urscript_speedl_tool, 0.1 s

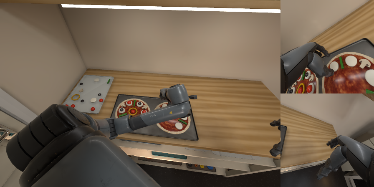R 446 357 128, 0 100 0, 71 0 71, 96, tips 17 -13 122, 29 106 123, 6 107 125, -18 107 121. L 162 525 406, 2 100 0, 12 0 -99, 30, tips 17 -15 124, 26 -78 126, 6 -44 74, -13 -40 66. Base. Head 38 48. Camera 1451, 0 74 67, 100 0 0

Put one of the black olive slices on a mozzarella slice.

speedl(in_tool([0.000, 0.000, 0.000, 0.00, 0.00, 0.00]), a=5) # right
rq_move(0) # right
set_thumb([0.000, 0.000, 0.000]) # right
set_index([0.000, 0.000, 0.000]) # right
set_middle([0.000, 0.000, 0.000]) # right
set_ring([0.000, 0.000, 0.000]) # right
speedl(in_tool([0.001, 0.001, -0.015, 0.00, 0.00, 0.00]), a=5) # left
rq_move(175) # left
set_thumb([0.000, 0.000, 0.000]) # left
set_index([0.000, 0.000, 0.000]) # left
set_middle([0.000, 0.000, 0.000]) # left
set_ring([0.000, 0.000, 0.000]) # left
set_base([0.000, 0.000, 0.00])
set_head([0.00, 0.00])
